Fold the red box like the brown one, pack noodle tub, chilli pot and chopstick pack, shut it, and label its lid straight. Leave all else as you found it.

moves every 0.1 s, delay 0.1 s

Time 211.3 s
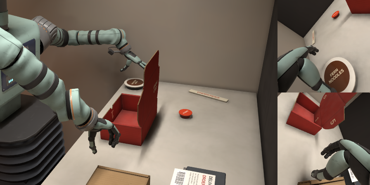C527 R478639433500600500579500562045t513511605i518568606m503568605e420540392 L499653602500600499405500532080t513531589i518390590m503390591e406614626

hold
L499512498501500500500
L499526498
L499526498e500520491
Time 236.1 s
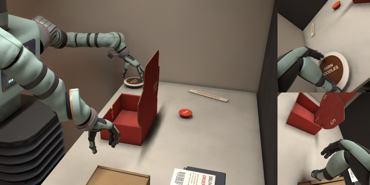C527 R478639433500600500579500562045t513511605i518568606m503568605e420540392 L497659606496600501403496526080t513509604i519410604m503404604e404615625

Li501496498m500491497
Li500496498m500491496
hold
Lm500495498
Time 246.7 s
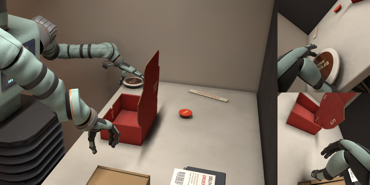C527 R478639433500600500579500562045t513511605i518568606m503568605e420540393 L495668606514599496404515525080t513522598i522380581m502393601e395628618

hold
hold
L499499500
L499498500e501502499
L499497500e501502499
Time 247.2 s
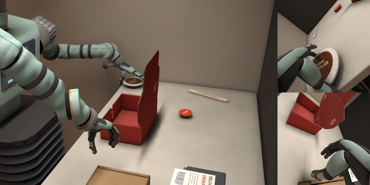C527 R478639433500600500579500562045t513511605i518568606m503568605e420540393 L495668606514599496404514525080t513522598i522380581m502393601e395628618

L499496500
L499495500
L499494500
L499493499
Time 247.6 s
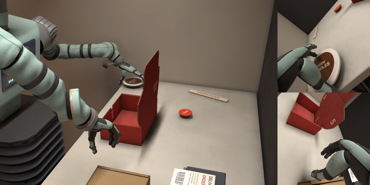C527 R478639433500600500579500562045t513511605i518568606m503568605e420540393 L495667606514599496404514525080t513522598i522380581m502395602e395627618

L499493499
Lm500505502
Lm500505502
Lm500505502
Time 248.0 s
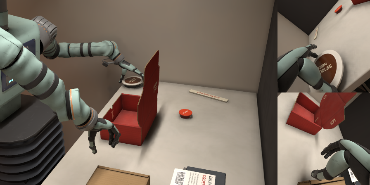C527 R478639433500600500579500562045t513511605i518568606m503568605e420540393 L495665606514599496404514525080t513521598i522380581m502399604e395627619

Lm500506502
L498498499m500506502
L498499493
L499501487
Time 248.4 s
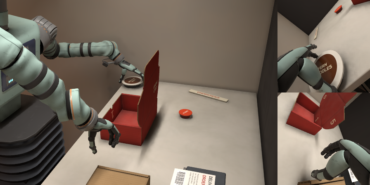C527 R478639433500600500579500562045t513511605i518568606m503568605e420540393 L495665605514599496404514525080t513522598i522380581m502401605e395627619

L498501482
L497500477
L496499473m500506502
L494499470m500507502
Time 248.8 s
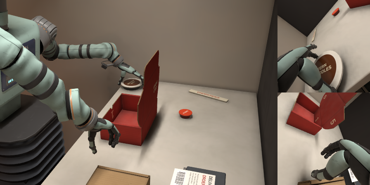C527 R478639433500600500579500562045t513511605i518568606m503568605e420540393 L494665597513599497404514525080t512523597i522380581m502401605e395629617

L493500469m500507502e499513490
L493500468e500515488
L493499468e500514489
L493499470e501514489
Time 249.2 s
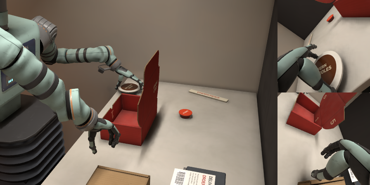C527 R478639433500600500579500562045t513511605i518568606m503568605e420540393 L492665584513599497404514525080t512523597i522380581m501402605e394634613

L493500473e501513489
L494499477e502511490
L496499480e503509491
L497500485e503508493
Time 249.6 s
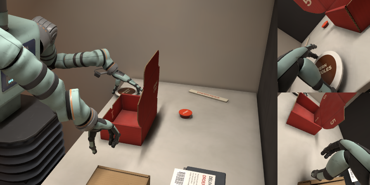C527 R478639433500600500579500562045t513511605i518568606m503568605e420540393 L489665573513599497404514525080t512523597i522380581m501402605e395639609

L498499491e501505495
Le500502498
hold
hold
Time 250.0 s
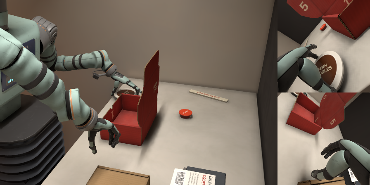C527 R478639433500600500579500562045t513511605i518568606m503568605e420540392 L488665569513599496404514525080t512523597i522380581m501402605e395640608

Lt501497502m500504501
Lt500499500m500501500
Lt500501500m500499500
Lt500502499m500499499
Lt500502498m500498499
Lt500503497m500498498
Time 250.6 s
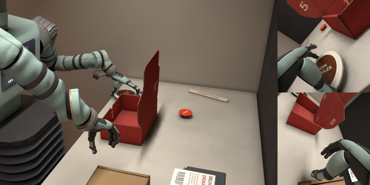C527 R478639433500600500579500562045t513511605i518568606m503568605e420540392 L489665569513599496404514525080t512526595i522380581m501400604e395640608

Lt501504496i499502502m500494496
Lt501504495i497505505m501492492
Lt501504494i497507506m502490489
Lt500502497i497507506m502493491
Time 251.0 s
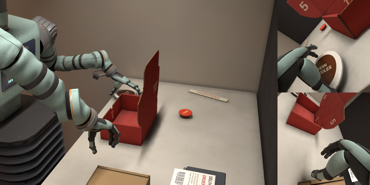C527 R478639433500600500579500562045t513511605i518568606m503568605e420540392 L489666570514599496404514525080t513530590i520384586m502392596e395640608

hold
Li499503502m501499498
hold
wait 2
L499497500
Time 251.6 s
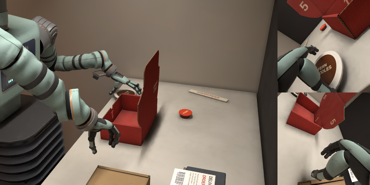C527 R478639433500600500579500562045t513511605i518568606m503568605e420540392 L489666570514599496404514525080t513531589i518390589m504389591e395640608

L499494500m500501500
L499490500
L499486499
L499481499
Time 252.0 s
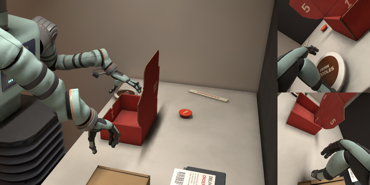C527 R478639433500600500579500562045t513511605i518568606m503568605e420540392 L489661569514599496404514525080t513531589i518390589m504390591e396639610

L499478500
L499475500
L499474500
L499483500
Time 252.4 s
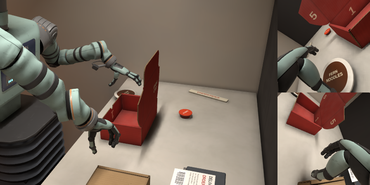C527 R478639433500600500579500562045t513511605i518568606m503568605e420540392 L489651570514599497404514525080t513531589i518390589m504390591e401634615

Le503500500
hold
hold
B500500501
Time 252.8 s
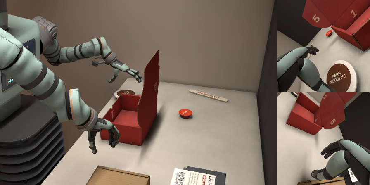C527 R478639433500600500579500562045t513511605i518568606m503568605e420540392 L489651570514599496404514525080t513531589i518390589m504390591e401634615

B499500511
B496500528
B494500544
B494500553
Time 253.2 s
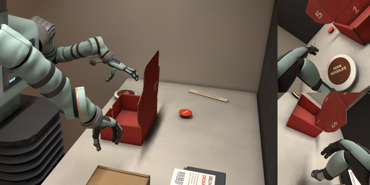C527 R482639442500600500573500568045t513511605i518568606m503568605e427540396 L482651578514599498403514518080t513531589i518390589m504390591e390634617

B494501552
B494501543
B497500526
hold
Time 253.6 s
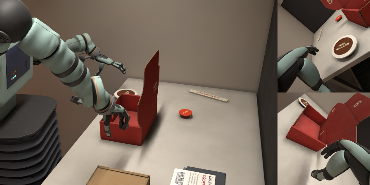C527 R486639457501600500564500577045t513511605i518568606m503568605e438540405 L468651593514599499401514505080t513531589i518390589m504390591e374634618

hold
hold
hold
hold
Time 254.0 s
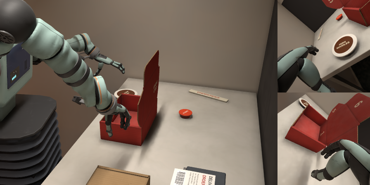C527 R486639456500600500564500577045t513511605i518568606m503568605e438540405 L469651592514599499401514505080t513531589i518390589m504390591e374634618

hold
hold
hold
hold
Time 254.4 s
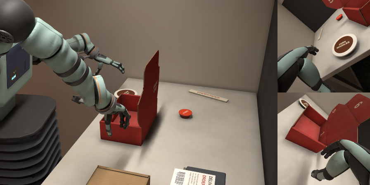C527 R486639457500600500564500577045t513511605i518568606m503568605e438540405 L469651592514599499401514505080t513531589i518390589m504390591e374634618

Lt500499501i499503502m500504502
Lt501494506i497509507m499528506
Lt501487511i496516512m500560494
Lt501484511i496517511m501563474
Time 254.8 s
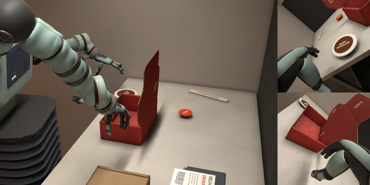C527 R486639457500600500564500577045t513511605i518568606m503568605e438540405 L469651592514599499401514505080t514525595i515397596m503422597e374634618

Lt502486508i498513507m502541468
Lt501491504
Lt499495502
Lt498498501m501502495
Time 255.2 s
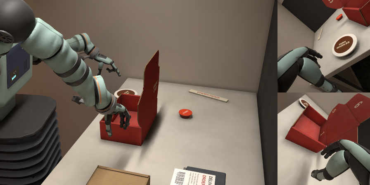C527 R486639457500600500564500577045t513511605i518568606m503568605e438540405 L469651592514599499401514505062t514511603i513410603m505463565e374634618

hold
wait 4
Rt500499500i500501500
Rt500495501i499506501m500492498
Rt500487500i497514500m501475483
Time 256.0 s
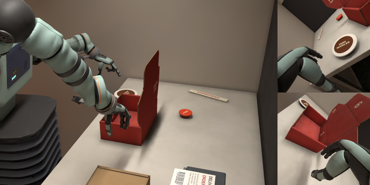C527 R486639457500600500564500577046t513509605i518570606m503566605e438540405 L469651592514599499401514505061t513511603i513410603m506464562e374634618

Rt500483499i496517498m501471466
Rt500484498i496514497m501481467
Ri498508498m501493479
Rm501498489
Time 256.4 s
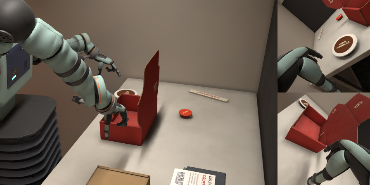C527 R486639457500600500564500577060t513490604i513588604m505537569e438540405 L469651592514599499401514505061t513511603i513410603m506464562e374634618

Rm500499494
Rm500500496
hold
hold
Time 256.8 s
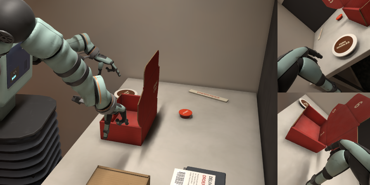C527 R486639457500600500564500577061t513489603i513589604m505537562e438540405 L469651592514599499401514505061t513511603i513410603m506464562e374634618

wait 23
Re499507492
Re497517480
Re495526472
Re494531471
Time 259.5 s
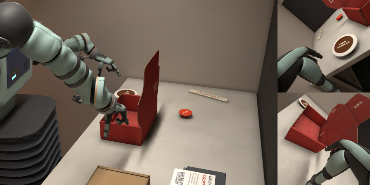C527 R486639457500600500564500577061t513489603i513589604m505537562e437546397 L469651592514599499401514505061t513511603i513410603m506464562e374634618

Re494534473
Re493533475
R499498500e494531480
Re495532483
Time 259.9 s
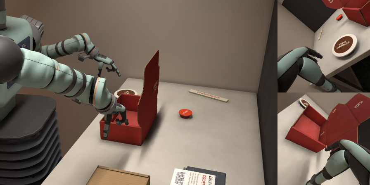C527 R486639457500600500564500577061t513489603i513589604m505537562e434560386 L469651592514599499401514505061t513511603i513410603m506464562e374634618

Re495533485 Le502501501
R499498502t500502501i499493502e497531490 Lt500497501i499507502
R496494522501502500500t500508501i500487496e510519504 L505500498499503501500t500492501i499513496
R492490545502505500500t500510499i500484490e524508518 L511502497498506502500t500490498i499517489
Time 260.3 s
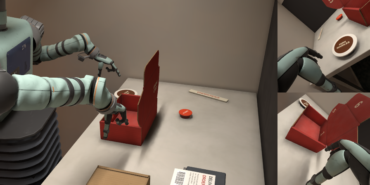C527 R486638460500600500565500576055t513491604i513581605m505537562e434572383 L470651591514599499401514507054t513508604i513418604m506464562e375633619

R491490556502506500500t500512494i500488487e532503529 L515503498497507503500t500489493i500513487
R492491557501505500500i500491491 L516503498497508503500t500488487i501510491
R493492555501505500500i500497496 L515503497497508503500t500490489i500503497
R494493552502506501500t501501490i500497499 L514502496497508503500t500491493i500503500
